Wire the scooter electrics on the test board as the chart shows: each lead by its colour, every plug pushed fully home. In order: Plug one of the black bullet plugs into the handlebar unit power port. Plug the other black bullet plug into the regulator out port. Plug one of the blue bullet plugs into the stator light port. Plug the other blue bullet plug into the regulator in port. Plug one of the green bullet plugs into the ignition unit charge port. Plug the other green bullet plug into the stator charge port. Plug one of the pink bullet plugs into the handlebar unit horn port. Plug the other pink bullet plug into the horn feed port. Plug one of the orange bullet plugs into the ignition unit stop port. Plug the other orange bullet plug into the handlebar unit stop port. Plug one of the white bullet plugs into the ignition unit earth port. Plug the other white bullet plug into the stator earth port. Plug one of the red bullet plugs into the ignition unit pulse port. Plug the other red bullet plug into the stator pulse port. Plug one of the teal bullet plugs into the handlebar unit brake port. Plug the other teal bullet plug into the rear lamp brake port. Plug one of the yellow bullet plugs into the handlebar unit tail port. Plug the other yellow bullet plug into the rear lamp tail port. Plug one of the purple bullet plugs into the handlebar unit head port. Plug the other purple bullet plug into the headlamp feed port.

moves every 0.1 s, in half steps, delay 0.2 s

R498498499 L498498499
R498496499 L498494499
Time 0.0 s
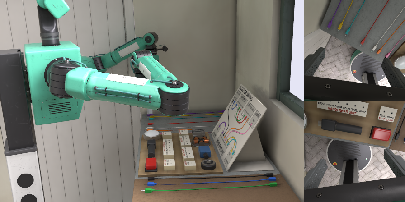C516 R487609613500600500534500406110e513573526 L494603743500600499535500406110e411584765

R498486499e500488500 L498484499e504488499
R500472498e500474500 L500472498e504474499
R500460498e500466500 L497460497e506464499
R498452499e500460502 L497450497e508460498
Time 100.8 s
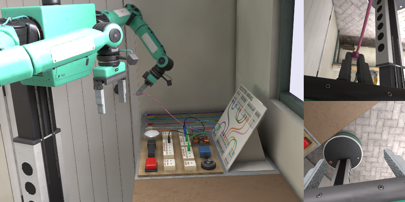C516 R466573508500600500458500409110e395532451 L471609702433574496495491401011e457509758

L547496418460520465500
L562512402460522463500
L567518397461524460500
L566522395463524458500
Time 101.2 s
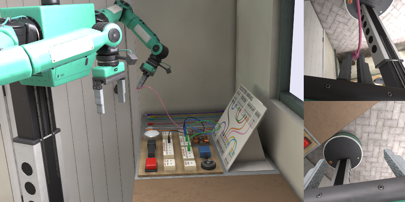C516 R466573508500600500458500409110e395532451 L477604691448584484479469407011e454508759

L566520395464524455500
L566520393467524453500
L566522395469524452500
L563532399471524452500
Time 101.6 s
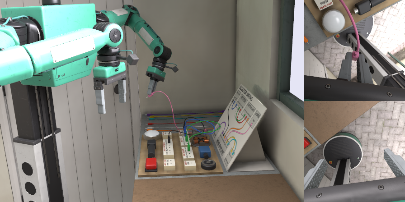C516 R466573508500600500458500409110e395532451 L492609669470590467452456424011e465515756

L559546409473524449500
L550564421475524449500
L541578434479522448500
L528582449482518455500e552554460
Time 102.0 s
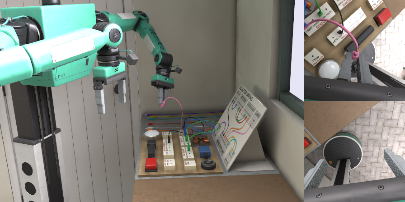C516 R466573508500600500458500409110e395532451 L507618645497586450422467447011e482527748

L519578460486514462500
L514574466489512466500
L501574465490510469500
L493568463492508475500
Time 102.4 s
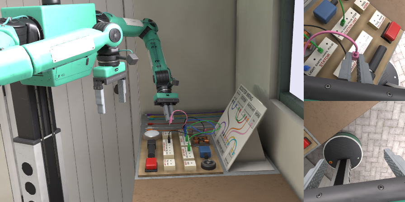C516 R466573508500600500458500409110e395532451 L513633635514579440409485460011e489535742

L485554467496504484500
L481538474
L483524482
L487514489
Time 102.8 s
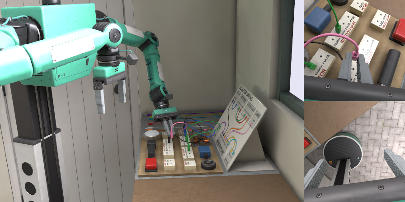C516 R466573508500600500458500409110e395532451 L512648627523572434406500467011e488555737

hold
hold
L498498500
hold
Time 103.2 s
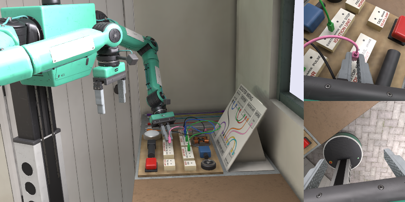C516 R466573508500600500458500409110e395532451 L510651625523572434406500466011e488557736

hold
hold
hold
hold
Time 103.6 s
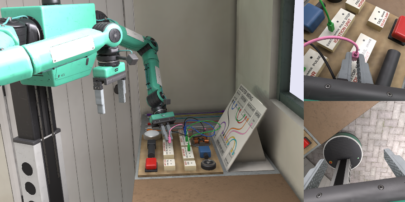C516 R466573508500600500458500409110e395532451 L510651625523572434406500466011e488557736

hold
hold
L498500500
L496504499
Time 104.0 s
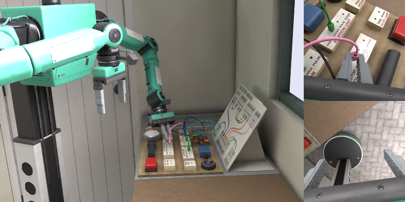C516 R466573508500600500458500409110e395532451 L510651625523572434406500466011e488557736

L496508499
L496510499
L498510500
L498510500
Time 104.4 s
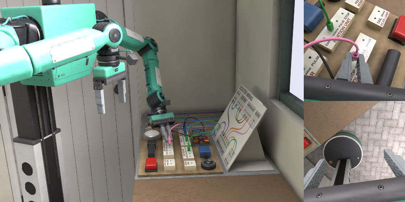C516 R466573508500600500458500409110e395532451 L510652624523572434406500466011e488559736

L498510500
L498510500
L498510500
L498512500
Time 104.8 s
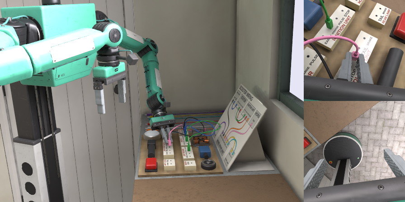C516 R466573508500600500458500409110e395532451 L510654624523572434406500466011e487560735

L498514500
L498516500
L498518500
L498518500
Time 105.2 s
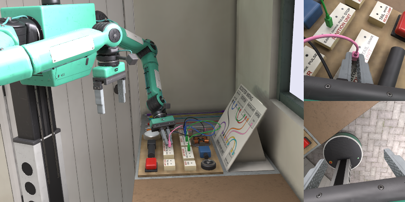C516 R466573508500600500458500409110e395532451 L510656624524571434406500466011e486562735

L498500500500500500500
hold
hold
hold
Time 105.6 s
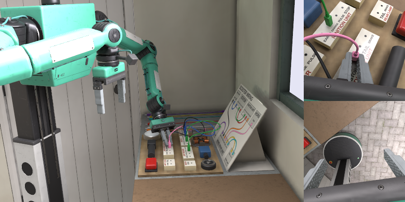C516 R466573508500600500458500409110e395532451 L510657624524571434406500466011e486562735

hold
hold
L498498500502500500500
L498496500
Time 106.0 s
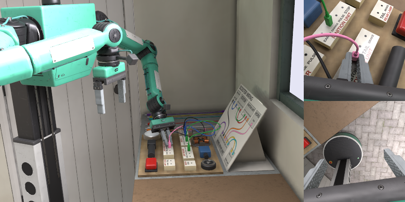C516 R466573508500600500458500409110e395532451 L510657624524571434406500466011e486562735

hold
hold
hold
L498496500500500500515
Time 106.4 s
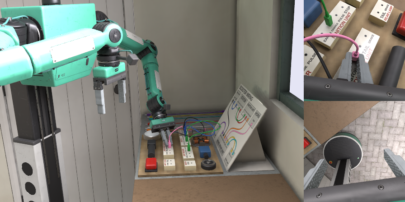C516 R466573508500600500458500409110e395532451 L510657624523572435406500466011e487562734

L498496500500500500507
hold
hold
L497496503
L496488507
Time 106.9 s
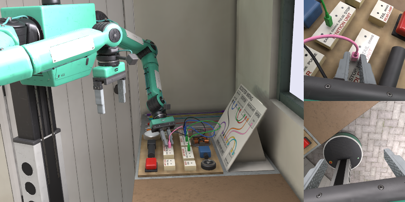C516 R466573508500600500458500409110e395532451 L510656624523572435406500466018e487562734

L493476514
L489464523501502498500
L487448532506506492500
L489428538513510484500
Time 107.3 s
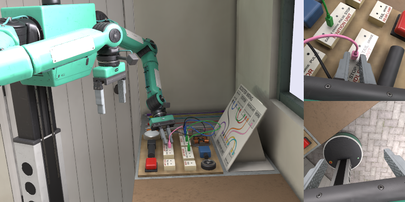C516 R466573508500600500458500409110e395532451 L509653626523572435406500466018e486557738

L492412541520514474506
L495400545530520465500
L500396548538526462500
L505400552542530461500
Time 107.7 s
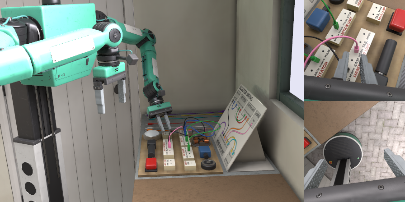C516 R466573508500600500458500409110e395532451 L507637635529576441405518476024e484541745

L521414559545532460500
L540436568548532461500
L558462576551532464500
L572482583551532466500
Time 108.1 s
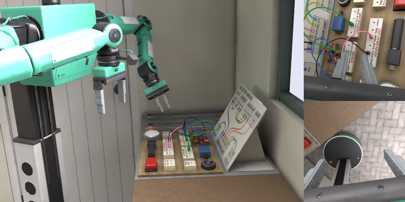C516 R466573508500600500458500409110e395532451 L511617647541581459413548508024e478525751

L579500585552532468500
L577516584552530470500
L567536578555530474500
L557556570558530475500
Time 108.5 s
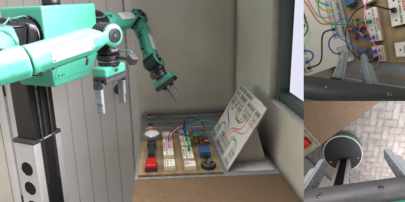C516 R466573508500600500458500409110e395532451 L527615665554582478433557548024e475520752

L547576564558530477500
L540592560559528479500
L537600555560526483500
L533600549556524486500e536580464
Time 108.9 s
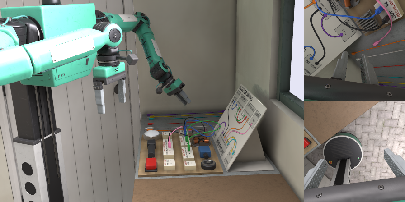C516 R466573508500600500458500409110e395532451 L539628680565576498457538582024e480530749

L531590542547520490500e534570463
L531576531535514493500
L522556521523508494500
L513534511512504497500
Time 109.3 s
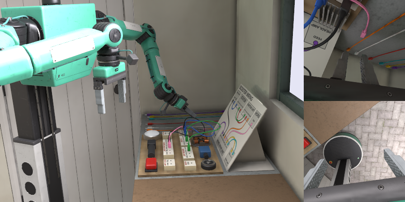C516 R466573508500600500458500409110e395532451 L547649690573567514475507596024e487545742

L507516504
hold
hold
L498498500
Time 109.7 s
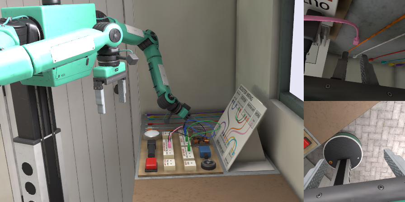C516 R466573508500600500458500409110e395532451 L551656693574565517477500597024e488549739

hold
hold
hold
hold
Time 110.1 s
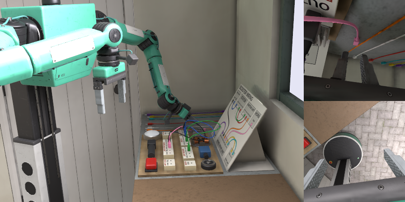C516 R466573508500600500458500409110e395532451 L551656693574565517477500597024e488549739

hold
hold
hold
L509510504
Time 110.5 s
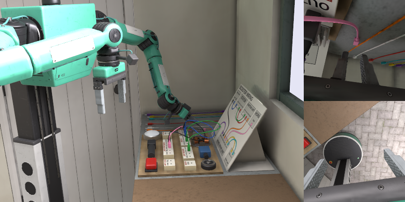C516 R466573508500600500458500409110e395532451 L551656693574565517477500597024e488549739

L520522507502498500500
L527532510502496500500
L527536508
L518528506500498500500
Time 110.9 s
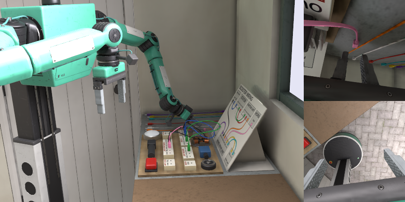C516 R466573508500600500458500409110e395532451 L555660694574565519476500597024e490552737

L509516504
L502506501
hold
hold
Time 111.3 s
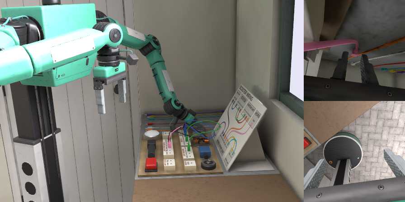C516 R466573508500600500458500409110e395532451 L558665695573565519475500597024e490555735

hold
L498500500
L498502500
L498504500
L498504500
L498504500
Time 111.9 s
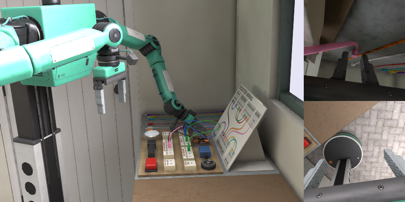C516 R466573508500600500458500409110e395532451 L558665695573565519475500597024e491556735

L498506500
L498498500500500500500
hold
L500498502501500498500
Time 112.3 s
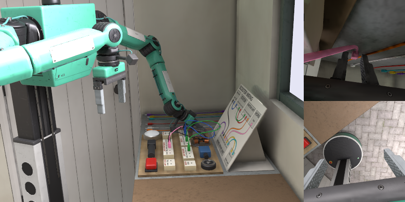C516 R466573508500600500458500409110e395532451 L557666695573565519475500597024e490556735

hold
L498498500
hold
L498498500501500498476
